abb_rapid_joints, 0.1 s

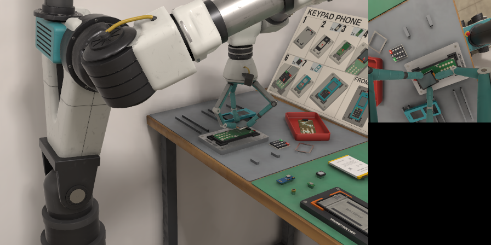R joints 123 17 -121 104 -72 64 126, 466 23 15, 3 -2 -100, -64 77 -3, 33, tips 0 -23 167, 18 11 167, -22 13 167. Torso joints 247. Camera -221 -925 537, 44 81 -39, 87 -49 -1
MoveAbsJ [123.3,17.2,-121.4,103.9,-71.5,64.0,126.2], vmax, fine, tool0;
g_MoveTo 33.3;
Set_thumb [0.0,-23.4,166.9];
Set_index [17.7,10.8,166.7];
Set_middle [-21.5,12.8,167.4];
Set_torso [246.6];

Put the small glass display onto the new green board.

MoveAbsJ [123.6,16.8,-122.5,105.1,-71.6,63.1,133.8], vmax, fine, tool0;
g_MoveTo 18.2;
Set_thumb [0.0,-16.8,163.8];
Set_index [13.8,9.2,165.0];
Set_middle [-13.0,4.2,162.5];
